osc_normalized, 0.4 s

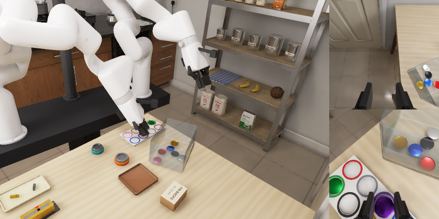R 407 84 808, 32 39 -87, 77 -64 -1, 31. L 490 314 993, 58 6 -81, 11 -99 0, 37. Camera 1045 -420 1399, -61 59 -52, 66 75 7

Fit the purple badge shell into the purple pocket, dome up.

[-0.005, 0.003, -0.045, 0.000, 0.000, 0.000, 0.38, 0.000, 0.000, 0.000, 0.000, 0.000, 0.000, 0.16]
